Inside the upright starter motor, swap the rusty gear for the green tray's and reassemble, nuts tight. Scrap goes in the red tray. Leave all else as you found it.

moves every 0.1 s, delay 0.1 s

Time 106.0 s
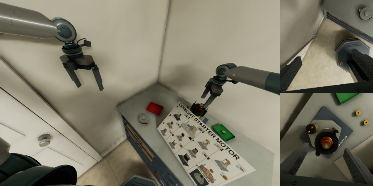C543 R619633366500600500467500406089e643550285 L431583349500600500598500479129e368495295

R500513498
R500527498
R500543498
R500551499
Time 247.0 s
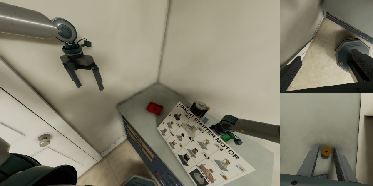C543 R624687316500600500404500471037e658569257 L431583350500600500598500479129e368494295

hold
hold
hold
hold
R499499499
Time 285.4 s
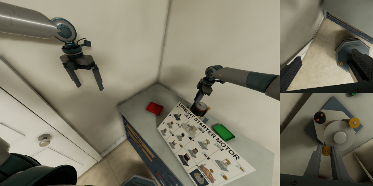C543 R611640375500600500464500407022e635552295 L431583349500600500598500479129e369494295

R501499499500578500500
R501499499500578500500e496497504
R501499498500579500500
R501499498500579500500
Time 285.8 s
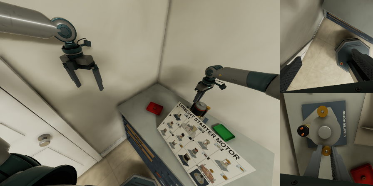C543 R611640375500600500407500464022e635551295 L431583349500600500598500479129e369494295

R500499498500579500500
R500499498500578500500e495494505
R500499499500575500500
R500499499500571500500
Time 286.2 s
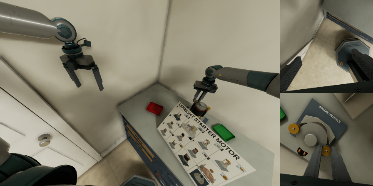C543 R611640375500600500411500546022e634549295 L431583349500600500598500479129e369494294

R500499499500566500500
R500499499500561500500
R500499499500558500500
R500499499500557500500
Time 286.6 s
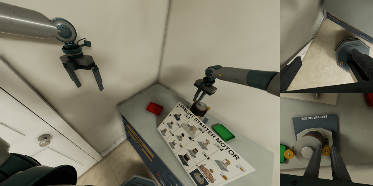C543 R611640375500600500462500592022e634548296 L431583349500600500598500479129e369494295

R500499499500557500500
R500499499500554500500e495495504
R500499499500540500500
hold
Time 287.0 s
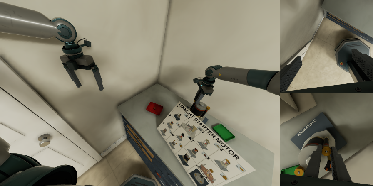C543 R611640375500600500519500598022e633546296 L431583349500600500598500479129e368494295

hold
hold
hold
hold
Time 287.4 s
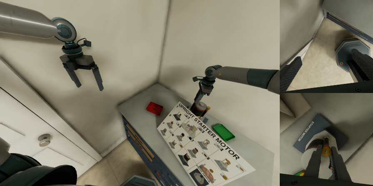C543 R611640375500600500532500595022e633545296 L431583349500600500598500479129e368494295

R500499499500501500512
hold
hold
hold
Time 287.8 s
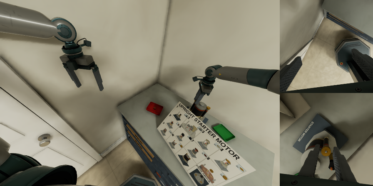C543 R611640375500600500533500595034e633545296 L431583349500600500598500479129e369494294

hold
hold
R501499498
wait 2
R500486498
R500473497500500500503
R500459495
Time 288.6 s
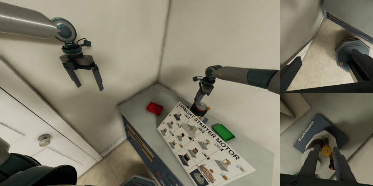C543 R611639375500600500533500595034e633545296 L431583349500600500598500479129e368494294

R501454490500500500540
R501454475500500500540
R503457460500500500540
R504461446500500500540
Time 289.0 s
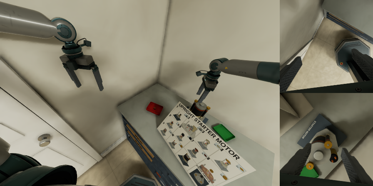C543 R612627372500600500533500595077e635538292 L431583349500600500598500479129e369494294

R505465440500500500532
R504472446
R503479457
R502487473
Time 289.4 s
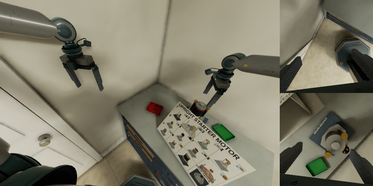C543 R613615356501600501533499595120e645531278 L431583349500600500598500479129e368494295

hold
R500497494
hold
hold
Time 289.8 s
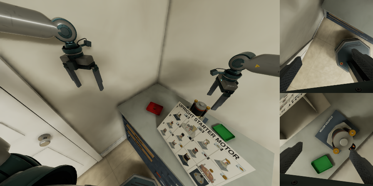C543 R613612350500600500533499595120e648530273 L431583350500600500598500479129e369494295

hold
hold
hold
hold
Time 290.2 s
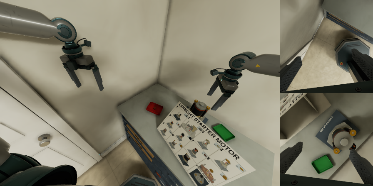C543 R613612350500600500533500595120e648530273 L431583349500600500598500479129e368494295

hold
hold
hold
hold
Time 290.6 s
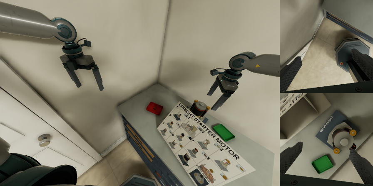C543 R613612350500600500533500595120e648530273 L431583349500600500598500479129e368494295

hold
hold
hold
hold
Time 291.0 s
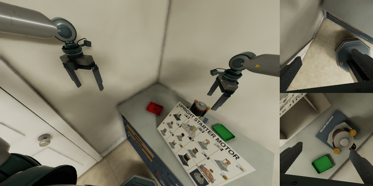C543 R613612350500600500533500595120e648530273 L431583349500600500598500479129e368494295

done
